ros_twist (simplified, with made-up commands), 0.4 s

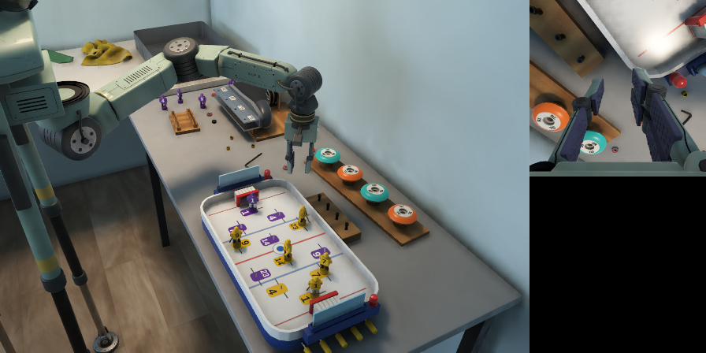R 773 -170 886, 0 2 -100, -79 61 1, 34. Base. Camera 231 -1078 1608, 35 73 -59, 90 -43 0

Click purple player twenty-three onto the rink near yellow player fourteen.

twist: {linear: {x: 0.000, y: 0.000, z: 0.000}, angular: {x: 0.00, y: 0.00, z: 0.00}}
gripper: {position: 0.034}
cmd_vel: {linear: {x: 0.147, y: 0.148}, angular: {z: 0.000}}
